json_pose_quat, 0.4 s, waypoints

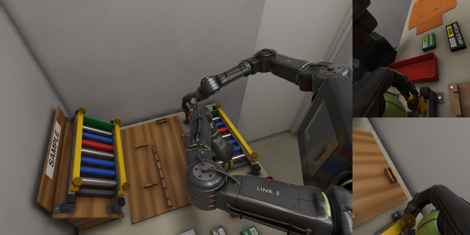R 531 -294 94, 0 1 -100, 92 -39 -1, 20, tips 14 30 124, 24 63 125, 7 65 125, -10 41 58, -22 40 53. L 340 -21 93, 0 0 -100, 91 -42 0, 20, tips 15 -30 124, 24 -64 125, 6 -64 125, -10 -43 56, -22 -41 51. Base. Camera 329 420 782, 26 -67 -70, -95 -31 -6
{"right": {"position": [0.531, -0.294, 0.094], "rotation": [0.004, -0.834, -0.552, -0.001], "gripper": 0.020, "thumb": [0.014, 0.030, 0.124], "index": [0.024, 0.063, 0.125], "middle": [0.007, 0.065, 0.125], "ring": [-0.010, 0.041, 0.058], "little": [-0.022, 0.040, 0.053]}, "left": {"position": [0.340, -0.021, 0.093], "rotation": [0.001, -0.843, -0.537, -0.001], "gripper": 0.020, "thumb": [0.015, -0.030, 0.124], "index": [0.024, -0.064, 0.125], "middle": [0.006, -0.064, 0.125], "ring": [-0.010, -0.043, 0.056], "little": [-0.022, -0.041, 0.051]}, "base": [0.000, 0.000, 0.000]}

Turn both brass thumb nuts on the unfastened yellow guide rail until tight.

{"right": {"position": [0.532, -0.294, 0.095], "rotation": [-0.001, -0.953, -0.302, 0.000], "gripper": 0.005, "thumb": [0.017, 0.046, 0.119], "index": [0.023, 0.057, 0.124], "middle": [0.006, 0.055, 0.121], "ring": [-0.010, 0.042, 0.056], "little": [-0.022, 0.041, 0.052]}, "left": {"position": [0.341, -0.022, 0.094], "rotation": [0.000, -0.844, -0.536, -0.001], "gripper": 0.005, "thumb": [0.013, -0.042, 0.120], "index": [0.023, -0.055, 0.123], "middle": [0.006, -0.057, 0.122], "ring": [-0.010, -0.044, 0.055], "little": [-0.021, -0.041, 0.051]}}
